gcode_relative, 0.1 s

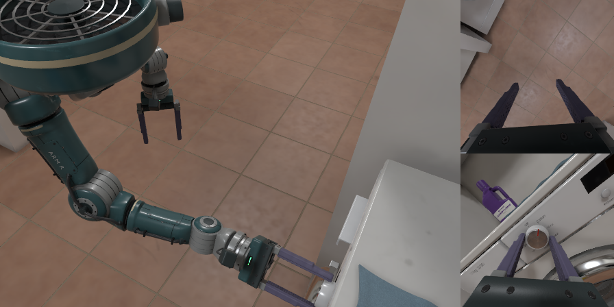R 432 -565 776, 70 -71 0, -50 -50 -71, 50. L 244 6 659, -3 -15 -99, -100 10 1, 80. Camera 197 -806 1433, 20 66 -73, 96 -28 1

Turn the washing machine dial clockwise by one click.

T1 G91 G1 X0.0 Y0.0 Z0.0 A0.0 B0.0 C0.0 S80.0
